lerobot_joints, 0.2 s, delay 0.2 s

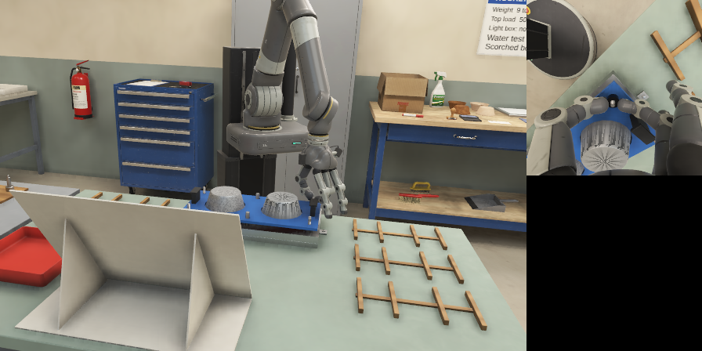R joints -1 19 0 130 -8 34 -20, 465 8 73, 3 0 -100, 98 22 3, 13, tips 0 -21 158, 30 95 176, 0 15 160, -30 96 176. Torso joints 780. Base. Camera 1504 -611 549, -87 37 -32, 38 92 4
{"j1.pos": -1.1, "j2.pos": 19.1, "j3.pos": -0.1, "j4.pos": 130.4, "j5.pos": -8.2, "j6.pos": 33.6, "j7.pos": -20.3, "grip.pos": 9, "thumb_x.pos": 0.0, "thumb_y.pos": -21.3, "thumb_z.pos": 158.3, "index_x.pos": 30.3, "index_y.pos": 95.0, "index_z.pos": 176.0, "middle_x.pos": 0.0, "middle_y.pos": 15.5, "middle_z.pos": 160.3, "ring_x.pos": -30.3, "ring_y.pos": 95.7, "ring_z.pos": 176.3, "t1.pos": 780.1, "forward.pos": 0.0, "left.pos": 0.0, "turn_left.pos": 0.0}

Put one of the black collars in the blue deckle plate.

{"j1.pos": -1.1, "j2.pos": 19.6, "j3.pos": -0.1, "j4.pos": 130.6, "j5.pos": -8.0, "j6.pos": 32.7, "j7.pos": -20.1, "grip.pos": 0, "thumb_x.pos": 0.0, "thumb_y.pos": -18.0, "thumb_z.pos": 156.6, "index_x.pos": 30.3, "index_y.pos": 94.9, "index_z.pos": 176.0, "middle_x.pos": 0.0, "middle_y.pos": 8.7, "middle_z.pos": 157.3, "ring_x.pos": -30.3, "ring_y.pos": 95.3, "ring_z.pos": 176.5, "t1.pos": 780.1, "forward.pos": -0.1, "left.pos": 0.0, "turn_left.pos": 0.0}
